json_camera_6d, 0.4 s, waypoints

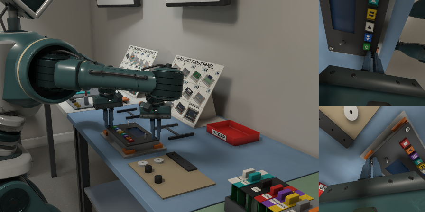R -13 110 1269, 1 96 27, -100 -2 9, 8. L -206 74 1399, 0 96 27, -90 12 -41, 8. Base. Camera 507, 0 -96 -27
{"right": {"position": [-0.013, 0.110, 1.269], "rotation": [-0.091, 0.273, -0.958, -0.996, -0.018, 0.089], "gripper": 0.008}, "left": {"position": [-0.206, 0.074, 1.399], "rotation": [0.427, 0.243, -0.871, -0.904, 0.119, -0.410], "gripper": 0.008}, "base": [0.000, 0.000, 0.000]}

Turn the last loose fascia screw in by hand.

{"right": {"position": [-0.013, 0.110, 1.269], "rotation": [-0.749, 0.186, -0.636, -0.662, -0.206, 0.720], "gripper": 0.000}, "left": {"position": [-0.206, 0.074, 1.399], "rotation": [-0.310, 0.251, -0.917, -0.951, -0.078, 0.300], "gripper": 0.000}, "base": [0.000, 0.000, 0.000]}
